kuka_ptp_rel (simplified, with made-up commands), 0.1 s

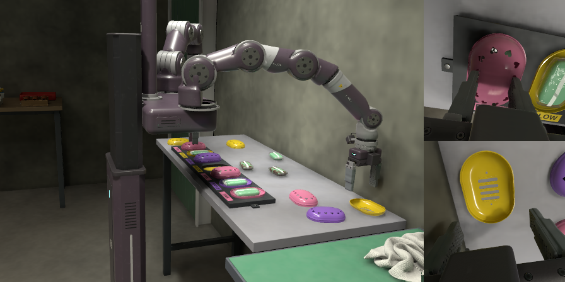R joints 20 70 15 47 0 48 64, 562 -375 79, 0 0 -100, -99 -10 0, 94. L joints 55 39 39 100 -4 1 -51, 236 435 57, 0 1 -100, 0 -100 -1, 44. Torso joints 805. Base. Camera -335 -1418 520, 33 92 -23, 94 -33 3

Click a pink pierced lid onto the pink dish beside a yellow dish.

R: PTP_REL {A1 0.00, A2 -0.05, A3 0.01, A4 0.04, A5 0.00, A6 -0.01, A7 0.00}
L: PTP_REL {A1 0.01, A2 0.30, A3 -0.59, A4 0.44, A5 0.56, A6 -0.15, A7 -0.58}
L: GRIP(44.2)
